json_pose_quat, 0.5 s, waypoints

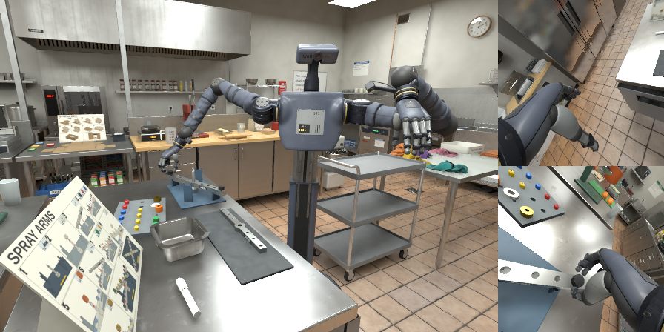R 80 -719 988, -1 0 -100, 65 -76 0, 33, tips 15 23 124, 24 70 125, 6 71 125, -10 41 65, -21 39 59. L 562 238 1246, 0 0 -100, -100 0 0, 96, tips 15 12 123, 21 -106 124, 4 -106 125, -13 -107 122, -28 -104 102. Base. Camera 1398 -80 1392, -95 -15 -26, -16 99 1
{"right": {"position": [0.080, -0.719, 0.988], "rotation": [0.001, 0.938, 0.346, -0.006], "gripper": 0.033, "thumb": [0.015, 0.023, 0.124], "index": [0.024, 0.070, 0.125], "middle": [0.006, 0.071, 0.125], "ring": [-0.010, 0.041, 0.065], "little": [-0.021, 0.039, 0.059]}, "left": {"position": [0.562, 0.238, 1.246], "rotation": [0.000, 0.707, -0.707, 0.000], "gripper": 0.096, "thumb": [0.015, 0.012, 0.123], "index": [0.021, -0.106, 0.124], "middle": [0.004, -0.106, 0.125], "ring": [-0.013, -0.107, 0.122], "little": [-0.028, -0.104, 0.102]}, "base": [0.000, 0.000, 0.000]}

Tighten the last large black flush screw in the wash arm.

{"right": {"position": [0.080, -0.719, 0.987], "rotation": [-0.002, 0.664, 0.748, -0.001], "index": [0.024, 0.069, 0.125], "ring": [-0.010, 0.040, 0.066]}, "left": {"position": [0.563, 0.237, 1.246]}}
